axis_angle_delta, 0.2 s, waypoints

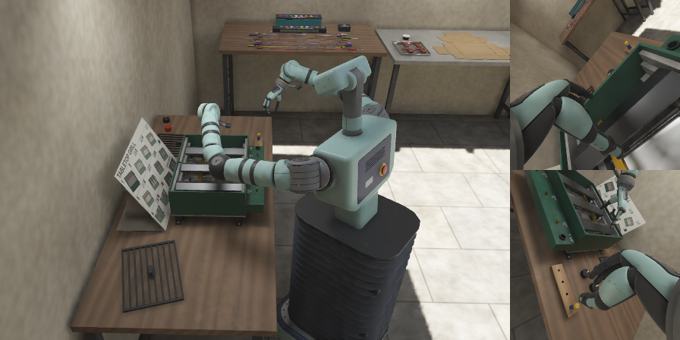R 596 -263 211, 0 0 -100, 34 94 0, 27, tips 12 20 104, 17 59 105, 3 59 105. L 649 66 186, 2 2 -100, -64 77 0, 61, tips 13 11 103, 13 -89 104, 5 -36 62. Base. Camera -500 1150 1176, 52 -61 -59, -76 -65 1

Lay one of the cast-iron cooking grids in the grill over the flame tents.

right position: 0.0 0.0 0.0; rotation: -1.00 0.00 -0.09 0.1; gripper: 2.7; thumb: 0.0 0.0 0.0; index: 0.0 0.0 0.0; middle: 0.0 -0.1 0.0
left position: -0.6 1.3 0.0; rotation: 0.13 0.13 0.98 0.5; gripper: 5.2; thumb: 0.0 -1.0 0.1; index: 0.0 1.0 0.1; middle: 0.0 0.0 0.0
base: 0.0 0.0 0.0
